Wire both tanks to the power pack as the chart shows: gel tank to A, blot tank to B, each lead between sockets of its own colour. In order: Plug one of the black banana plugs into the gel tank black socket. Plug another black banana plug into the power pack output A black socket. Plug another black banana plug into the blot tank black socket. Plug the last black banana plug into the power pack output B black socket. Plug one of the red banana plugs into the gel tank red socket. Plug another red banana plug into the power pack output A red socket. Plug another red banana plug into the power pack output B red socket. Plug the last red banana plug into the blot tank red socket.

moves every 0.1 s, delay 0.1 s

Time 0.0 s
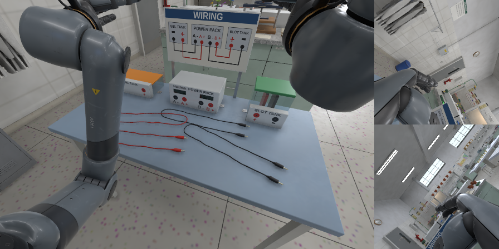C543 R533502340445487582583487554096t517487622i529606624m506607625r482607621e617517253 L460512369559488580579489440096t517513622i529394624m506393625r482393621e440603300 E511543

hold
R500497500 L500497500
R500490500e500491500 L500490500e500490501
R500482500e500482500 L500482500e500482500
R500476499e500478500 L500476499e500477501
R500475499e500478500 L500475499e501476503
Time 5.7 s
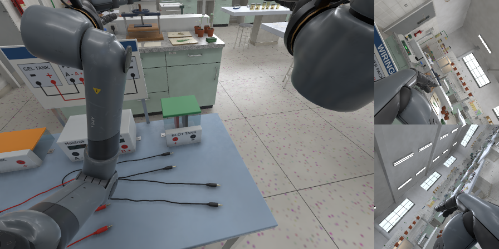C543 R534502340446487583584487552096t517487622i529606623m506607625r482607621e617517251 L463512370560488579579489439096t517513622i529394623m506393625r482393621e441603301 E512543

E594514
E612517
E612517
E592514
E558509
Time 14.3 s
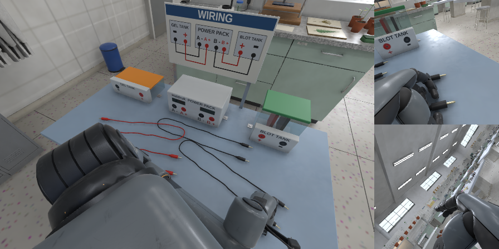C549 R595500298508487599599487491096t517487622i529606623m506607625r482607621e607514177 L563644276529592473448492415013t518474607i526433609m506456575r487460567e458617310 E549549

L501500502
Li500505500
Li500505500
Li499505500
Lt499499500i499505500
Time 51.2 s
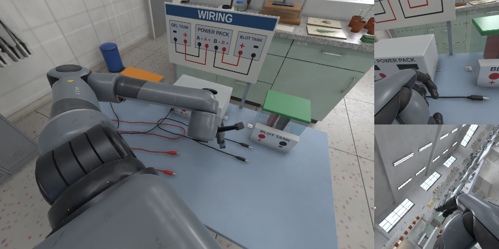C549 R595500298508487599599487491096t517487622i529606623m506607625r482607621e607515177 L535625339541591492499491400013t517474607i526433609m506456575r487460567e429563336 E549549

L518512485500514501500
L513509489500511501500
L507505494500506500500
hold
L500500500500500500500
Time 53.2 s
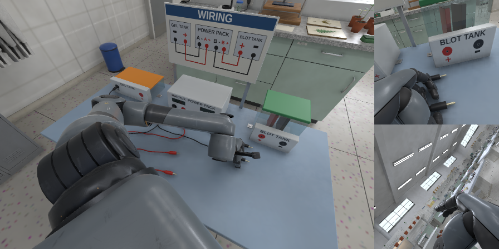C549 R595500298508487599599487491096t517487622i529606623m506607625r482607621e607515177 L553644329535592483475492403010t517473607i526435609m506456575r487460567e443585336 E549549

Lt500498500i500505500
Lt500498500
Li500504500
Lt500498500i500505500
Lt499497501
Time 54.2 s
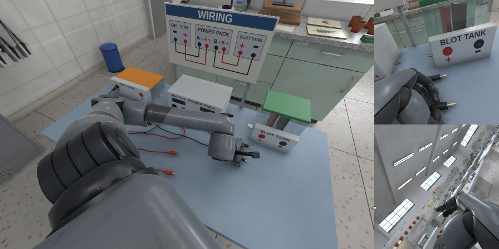C549 R595500298508487599599487491096t517487622i529606623m506607625r482607621e607515177 L552644330535592483475492403001t518468606i525444608m506456573r487460565e443585336 E549549

L503479498499494497500t501494499i500506498m500500497r500500497
L506477496498489494500t501497499i500503499m500500497r500500497
L509480496497486492500m500500497r500500497
L510484495497484491500m500500497r500500497
L510487495498483491500t502495498i500504498m500500497
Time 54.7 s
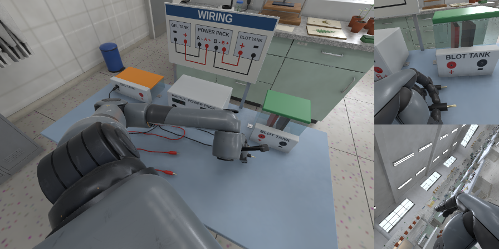C549 R595500298508487599599487491096t517487622i529606623m506607625r482607621e607515177 L556634329547588487492490401001t517468607i525445608m506456568r487460561e445588335 E549549

L510489495499483490500m500500497r500499497e516513498
L510489495499484490500t502496499m500500497e524493512
L511489495500483491500m500499498e534477523
L511490495500482492500r500499499e541474523
L511491495501482493500t501494498i499505498m500499499r500498499e543480516
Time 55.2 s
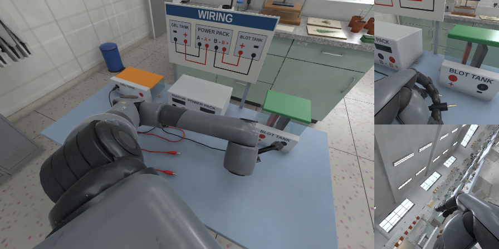C549 R595500298508487599599487491096t517487622i529606623m506607625r482607621e607515177 L562628326563577504522487403001t517468607i525445608m506456564r487459557e456588339 E549549

L511491495501482494500t501493498i499507497e544489508
L512492495501482496500t501492497i499508496e544497501
L512495494500481498500e545500497
L512496494500482499500t502493498i500506497e544497495
L512498493500483500500i500507497e548480498
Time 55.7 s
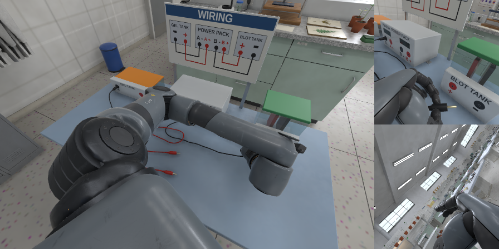C549 R595500298508487599599487490096t517487622i529606623m506607625r482607621e607514177 L569623324564572528552485416001t516467607i525445609m506455563r486457556e480582343 E549549

L512499494499483502500t502495499i500505498e556458499
L512499496498482503500t502494498i500506497e554453495
L512499496496481504500t502493497e546464488
L512501495495481505500t502492496i499508495e537477485
L512502495494482506500t502491496e531484484
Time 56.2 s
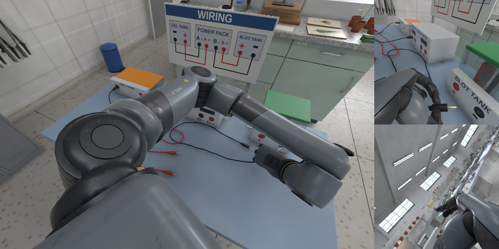C549 R595500298508487599599487490096t517487622i529606623m506607625r482607621e606515177 L574623322549575545578486439001t516467608i525445609m506455563r486457556e506565340 E549549

L512503495493483506500t502490495i499509494e525492484
L512504496493483505500t503489495i499510494e521497484
R500500500 L512506496492483505500e519498484
L512509498491484505500e516499485
L512511500490485504500e516498485
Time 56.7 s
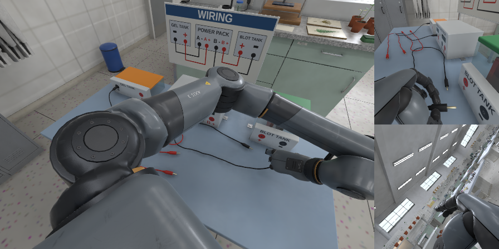C549 R595500298508487599599487490096t517487622i529606623m506607625r482607621e607514177 L580626320525585547595489469000t515467607i525445609m506455563r486457556e521561331 E549549

L511514503491489504500e514497486
L509516506492494503500e509499490
L506512505494497501500e504500495
L502505502497499500500t503490496
Lt503493497i499507496
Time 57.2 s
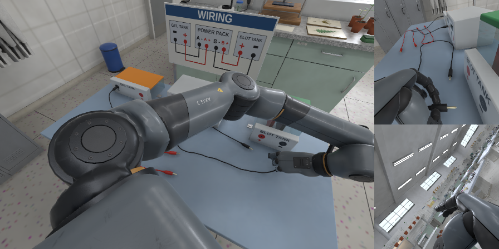C549 R595500298508487599599487491096t517487622i529606623m506607625r482607621e606515177 L584633321513592538599492486000t515467607i525445609m506455563r486457556e527561324 E549549

Lt503495498i500505497
L499500501
L502500506499497500500
L506500514498494501500e505496495
L508500516498493501500e508495492
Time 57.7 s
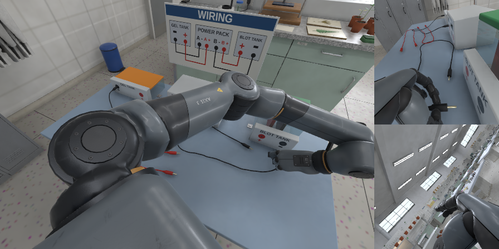C549 R595500298508487599599487491096t517487622i529606623m506607625r482607621e607515177 L585633323512592537599492489001t516467608i525445609m506455563r486457556e527561324 E549549

L507499513498494500500
L504499507499496500500
hold
hold
hold
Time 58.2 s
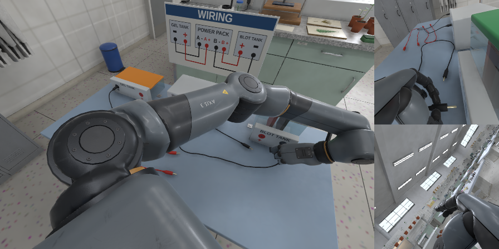C549 R595500298508487599599487491096t517487622i529606623m506607625r482607621e607515177 L587633328508593536600493497001t516467608i525445609m506455563r486457556e530559321 E549549

L502500503498504500500
L503499506495506501500
L503499507
L503500507499501500500
L503500505
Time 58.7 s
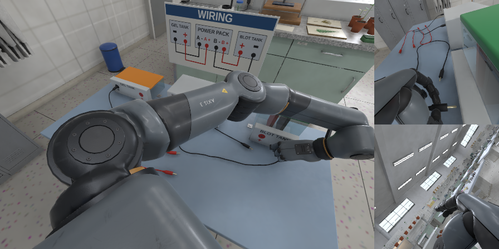C549 R595500298508487599599487491096t517487622i529606623m506607625r482607621e607515177 L589633330509595531599493492001t516467608i525445609m506455563r486457556e530559322 E549549

L502499504
L502499503
L501500503
hold
hold
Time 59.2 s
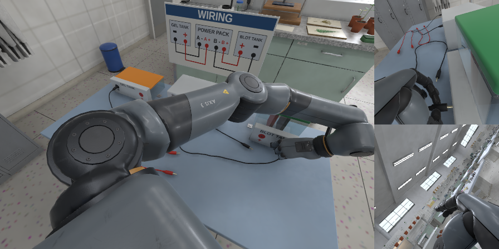C549 R595500298508487599599487491096t517487622i529606623m506607625r482607621e607515177 L589633332509595531599493491001t516467608i525445609m506455563r486457556e530559321 E549549

hold
L502500503502499499500t502493497i499507496
L504500506503498498500t502491496i499508495
L505500508505497498500t503490496i499509495
L506500509506497498500t504489495i499511493
L506500507505497498500t504487494i499513492
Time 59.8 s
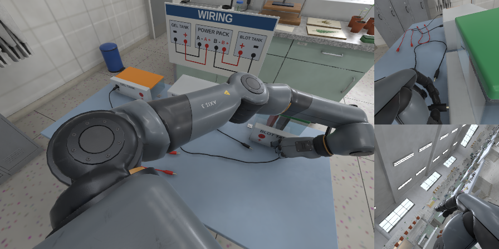C549 R595500298508487599599487491096t517487622i529606623m506607625r482607621e607515178 L591633334510593536599491493000t515466607i525445609m506455563r486457556e531559320 E549549

L506499508504497498500t505486494i499515491
L506499510503497498500t506484492i499517489
L507499511501498499500t506483491i498519487
L507500511
L506500511501499500500
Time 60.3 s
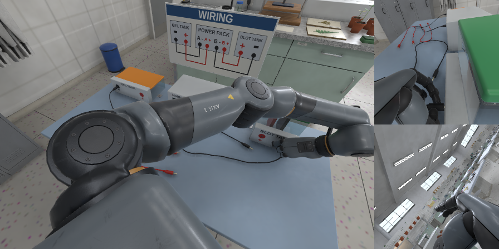C549 R595500298508487599599487491096t517487622i529606623m506607625r482607621e607515178 L593633336511591541599489498000t512463606i525444610m506455563r486457556e533560318 E549549

L506500510
hold
L504500506500500499500
hold
hold
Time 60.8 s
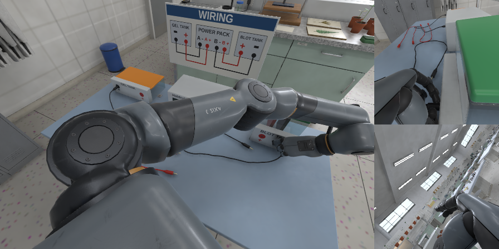C549 R595500298508487599599487491096t517487622i529606623m506607625r482607621e607515178 L593633337510590542599489499000t511462606i525444610m506455563r486457556e534560317 E549549

L501500503
L498500501t507491496i499513491m500501502r500501502
L498500499t505502500i500500496m500500506r500503506
Lt503509501i501490499m500502508r500501506
L499498498t504511502i501489499m500501508r500502508
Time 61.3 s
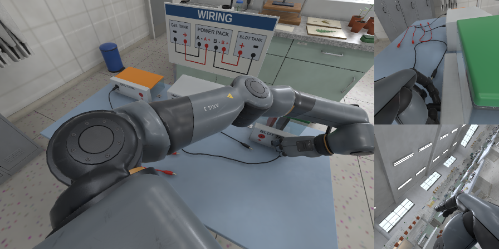C549 R595500298508487599599487491096t517487622i529606623m506607625r482607621e606515177 L592633336511590542599489499000t512463606i525444609m506456566r487458558e532560318 E549549

L497496497t503511503i501489501m500500506r500500508
L494487495502503500500t504507501i501496500r500501505
L491479493504506499500t503504500r500500501
L487478496503512499500t501500499i500501500m500500501e486473521
L484482500501517500500t500498499e483472522
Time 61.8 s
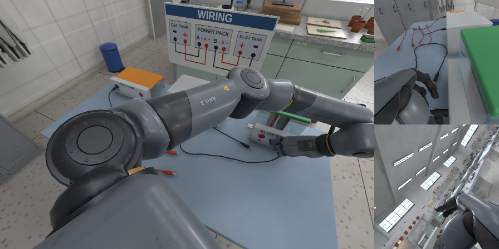C549 R595500298508487599599487491096t517487622i529606623m506607625r482607621e606515177 L590627334513589544599488494015t518476608i526433609m506456574r487460568e529555323 E549549

L483486503500518501500e480476521
L485489506499518501500
L486490507499519501500t499499500
L486490506499519501500
L485492506499519502500
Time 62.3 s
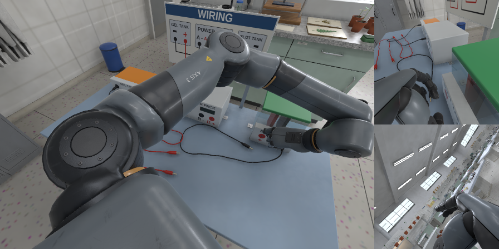C549 R595500298508487599599487491096t517487622i529606623m506607625r482607621e606514177 L581619336529589536590488457013t518474608i526433609m506456575r487460567e515540336 E549549

L486493506500519501500
L486496506500518501500
L486498506499518501500
L486500506499519501500
L486501507500519501500e472495511
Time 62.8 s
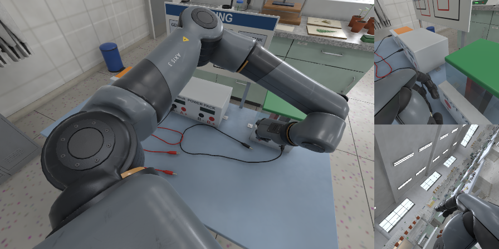C549 R595500298508487599599487491096t517487622i529606623m506607625r482607621e606515177 L575617339537590524572489431012t517474608i526433609m506456575r487460567e504534341 E549549

L486503507500519501500e470497511
L486504506500519501500
L486506506500519501500
L487507506500518501500
L487508506500519501500
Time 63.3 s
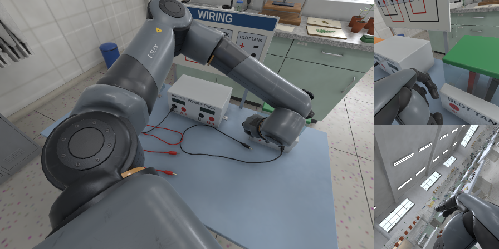C549 R595500298508487599599487491096t517487622i529606623m506607625r482607621e607515177 L567619342542590510542490410012t517474608i526433609m506456575r487460567e488532346 E549549

L486508507500519501500
L486509507500519501500
L486511506501519501500
L487511506501519501500
L487512506500519501500
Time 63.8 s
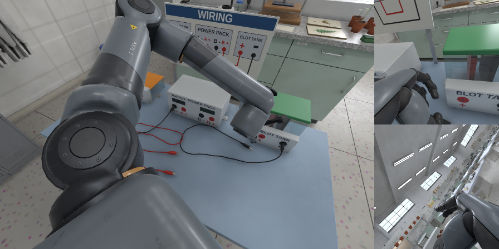C549 R595500298508487599599487491096t517487622i529606623m506607625r482607621e607515177 L560624345541591495507491401012t517474608i526433609m506456575r487460567e473531348 E549549

L487513507500518501500
L487512506500518500500
L489511505500516500500
L492508504501512500500
L496504502501506500500
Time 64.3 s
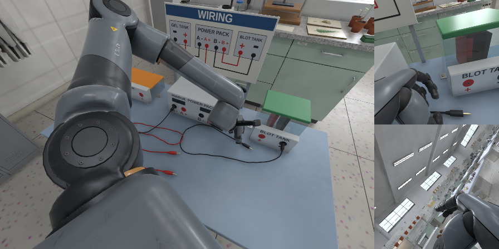C549 R595500298508487599599487491096t517487622i529606623m506607625r482607621e607515177 L553631347535592482474491404012t517474608i526433609m506456575r487460567e460532347 E549549

hold
hold
hold
L507507498499497501500
L515514495499494501500e528507506
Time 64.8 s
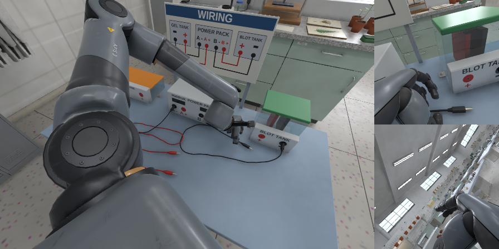C549 R595500298508487599599487491096t517487622i529606623m506607625r482607621e607515177 L552632348534592481469492405012t517474608i526433609m506456575r487460567e458532347 E549549

L519520493500493500500e535512506
L519522494500494500500
L513520495500496500500
L506515497
L501508499
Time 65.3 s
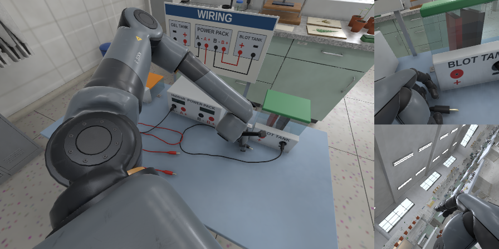C549 R595500298508487599599487491096t517487622i529606623m506607625r482607621e606515177 L560642345535592484478491403012t517474608i526433609m506456575r487460567e473538349 E549549

hold
L500501500
hold
Lt500498500i500502500
Lt500496500i499504500
hold
